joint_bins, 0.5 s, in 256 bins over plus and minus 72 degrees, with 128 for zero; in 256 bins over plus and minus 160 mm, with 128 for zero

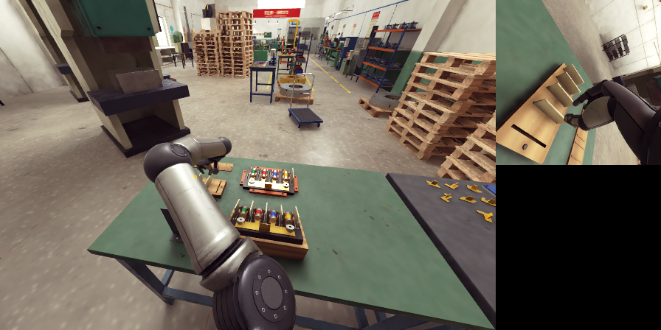R joints 119 30 -72 82 102 -65 -118, 355 -623 959, 3 -18 -98, 99 -9 5, 10, tips 12 23 105, 13 55 106, 6 36 62, -9 34 55. Torso joints 771. Base. Head -80 38. Camera 66 -89 1456, 14 -78 -62, -98 -17 0

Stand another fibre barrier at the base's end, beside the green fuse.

124 133 134 125 131 132 124 32 128 128 128 128 128 128 128 128 128 128 128 128 128 128 128 128 128 128
